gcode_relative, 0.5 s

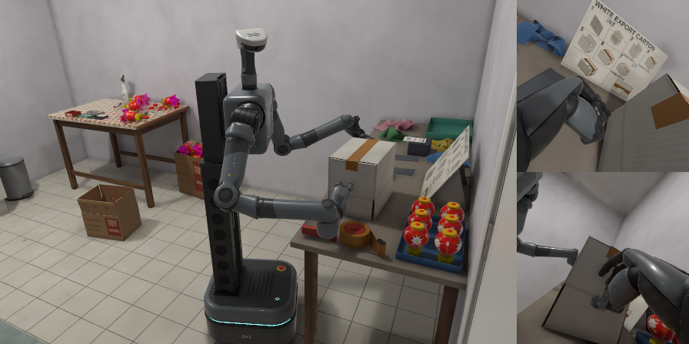R 418 -226 126, 20 87 -45, 29 39 88, 24, tips 17 19 124, 26 77 125, 6 42 110, -15 79 121. L 594 161 139, -2 -90 -43, -97 -9 23, 0, tips 24 -44 80, 23 -47 124, 6 -44 75, -13 -41 67. Base. Camera 325 -1570 820, -15 90 -40, 99 14 -5

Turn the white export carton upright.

T1 G91 G1 X7.3 Y10.6 Z-0.3 A0.0 B0.0 C0.0 S23.8
T2 G91 G1 X-1.0 Y-25.4 Z-0.2 A0.0 B0.1 C-0.5 S0.0
